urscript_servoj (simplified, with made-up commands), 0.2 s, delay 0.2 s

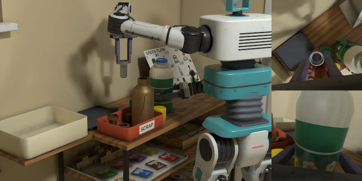R joints 43 19 -87 87 -63 -10 -70, 470 175 93, 44 88 -18, 89 -45 0, 123. L joints 105 52 -97 82 98 -96 31, 518 342 270, 0 0 -100, 2 -100 0, 48. Torso joints 397. Base. Camera -1477 1136 725, 88 -38 -27, -40 -92 0
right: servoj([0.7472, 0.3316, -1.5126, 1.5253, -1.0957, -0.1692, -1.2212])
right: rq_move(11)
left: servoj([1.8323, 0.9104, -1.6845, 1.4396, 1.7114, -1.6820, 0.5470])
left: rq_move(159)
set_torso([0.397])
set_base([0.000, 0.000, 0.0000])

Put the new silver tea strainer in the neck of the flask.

right: servoj([0.7528, 0.3340, -1.5186, 1.5299, -1.0863, -0.1733, -1.2222])
right: rq_move(31)
left: servoj([1.9403, 0.7612, -1.5930, 1.5125, 1.8284, -1.8200, 0.6136])
left: rq_move(178)
set_base([0.000, 0.000, 0.0004])
